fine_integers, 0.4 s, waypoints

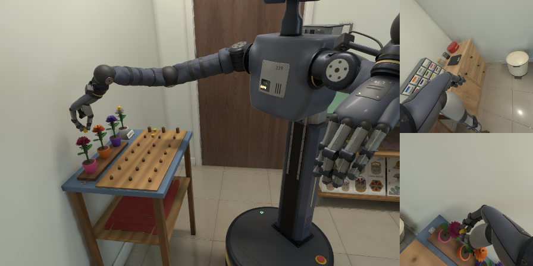R 718 -376 214, 3 -1 -100, 84 -54 3, 6, tips 15 36 124, 24 57 126, 5 57 125, -10 43 56, -22 42 51. L 424 441 360, 0 0 -100, -100 0 0, 96, tips 15 12 123, 21 -106 124, 4 -106 125, -13 -107 122, -28 -104 102. Base. Camera 803 624 588, -46 -78 -43, -85 53 -5
71811,-37565,21407,27371,14883,353,613,1487,3589,12409,2401,5680,12565,530,5725,12475,-1035,4307,5561,-2203,4205,5072,42366,44071,35953,22216,-22211,-5,9600,1504,1199,12308,2111,-10567,12423,402,-10620,12530,-1256,-10690,12154,-2816,-10437,10222,0,0,0

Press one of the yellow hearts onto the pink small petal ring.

72440,-38350,21345,27728,13980,209,0,1781,5751,11594,2116,4418,12058,524,4762,12006,-1010,4248,5572,-2146,4156,5109,42305,44051,35984,22213,-22212,0,9600,1504,1197,12309,2111,-10565,12424,402,-10618,12530,-1256,-10691,12154,-2816,-10436,10223,2,-8,0
